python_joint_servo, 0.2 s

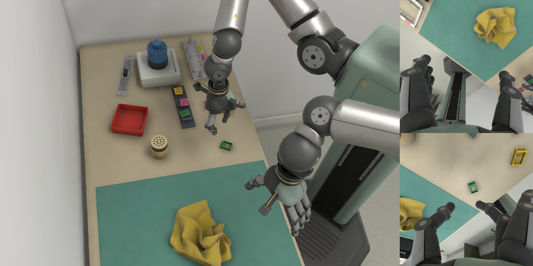R joints 11 122 -21 141 -55 19 -49, 299 -387 136, -1 13 -99, -99 -10 0, 40, tips 0 -32 145, 23 101 131, 0 26 146, -23 101 131. L joints 131 -3 -109 86 -71 42 -90, 479 -80 275, 0 0 -100, 0 -100 0, 126, tips 0 76 145, 23 -74 147, 0 -74 147, -23 -74 147. Torso joints 679. Base. Camera 909 22 1101, -45 -36 -81, -67 74 4
right.servo_j([0.198, 2.127, -0.372, 2.457, -0.967, 0.337, -0.862])
right.gripper.move(0.040)
right.move_thumb(0.000, -0.032, 0.145)
right.move_index(0.023, 0.101, 0.131)
right.move_middle(0.000, 0.026, 0.146)
right.move_ring(-0.023, 0.101, 0.131)
left.servo_j([2.289, -0.057, -1.909, 1.506, -1.237, 0.740, -1.577])
left.gripper.move(0.126)
left.move_thumb(0.000, 0.076, 0.145)
left.move_index(0.023, -0.074, 0.147)
left.move_middle(0.000, -0.074, 0.147)
left.move_ring(-0.023, -0.074, 0.147)
torso.move(0.679)
base.move(0.000, 0.000, 0.000)

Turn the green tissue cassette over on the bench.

right.servo_j([0.100, 2.076, -0.348, 2.470, -0.965, 0.275, -1.079])
right.gripper.move(0.021)
right.move_thumb(0.000, -0.026, 0.144)
right.move_middle(0.000, 0.018, 0.144)
